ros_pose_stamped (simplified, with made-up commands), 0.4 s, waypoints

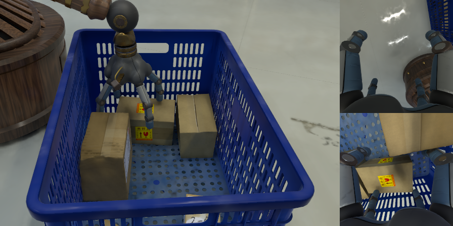R 400 -413 129, 6 -5 -100, -16 99 -6, 176, tips 0 -99 179, 99 0 179, -1 96 180, -99 0 179. L 585 -46 413, 0 0 -100, 0 -100 0, 195, tips 0 110 179, 110 0 179, 0 -110 179, -110 0 179. Camera 111 -1198 734, 38 71 -60, 90 -44 5
right_pose: {position: {x: 0.3996, y: -0.4130, z: 0.1289}, orientation: {x: -0.081, y: 0.996, z: -0.026, w: 0.026}}
right_gripper: {position: 0.1759}
right_thumb: {thumb_x: 0.0000, thumb_y: -0.0992, thumb_z: 0.1785}
right_index: {index_x: 0.0990, index_y: 0.0000, index_z: 0.1788}
right_middle: {middle_x: -0.0010, middle_y: 0.0963, middle_z: 0.1798}
right_ring: {ring_x: -0.0991, ring_y: 0.0000, ring_z: 0.1788}
left_pose: {position: {x: 0.5853, y: -0.0456, z: 0.4130}, orientation: {x: -1.000, y: 0.000, z: 0.001, w: 0.001}}
left_gripper: {position: 0.1954}
left_thumb: {thumb_x: 0.0000, thumb_y: 0.1097, thumb_z: 0.1788}
left_index: {index_x: 0.1098, index_y: 0.0000, index_z: 0.1788}
left_middle: {middle_x: 0.0000, middle_y: -0.1098, middle_z: 0.1788}
left_ring: {ring_x: -0.1098, ring_y: 0.0000, ring_z: 0.1788}

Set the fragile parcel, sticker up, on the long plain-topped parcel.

right_pose: {position: {x: 0.4361, y: -0.4122, z: 0.1371}, orientation: {x: -0.175, y: 0.984, z: -0.010, w: -0.025}}
right_gripper: {position: 0.1804}
right_thumb: {thumb_x: 0.0000, thumb_y: -0.1005, thumb_z: 0.1785}
right_index: {index_x: 0.0998, index_y: 0.0000, index_z: 0.1788}
right_middle: {middle_x: -0.0010, middle_y: 0.0993, middle_z: 0.1798}
right_ring: {ring_x: -0.0999, ring_y: 0.0000, ring_z: 0.1788}
left_pose: {position: {x: 0.5855, y: -0.0455, z: 0.4130}, orientation: {x: -1.000, y: 0.000, z: 0.001, w: 0.000}}
